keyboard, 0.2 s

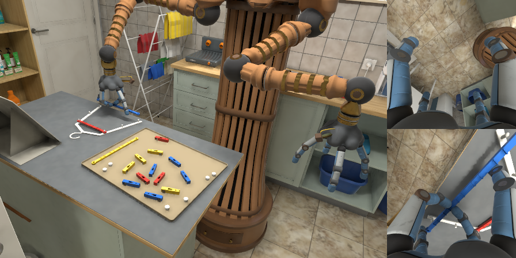R -401 654 1331, 0 100 0, -63 0 -77, 7, tips 0 -13 162, 116 1 177, 0 13 162, -130 0 171. L 501 554 737, 0 100 0, -95 0 32, 195, tips 0 110 179, 110 0 179, 0 -110 179, -110 0 179. Base. Camera 704, 3 50 86, 100 -6 0

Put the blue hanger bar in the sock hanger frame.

R> a1 f8 w1 x7
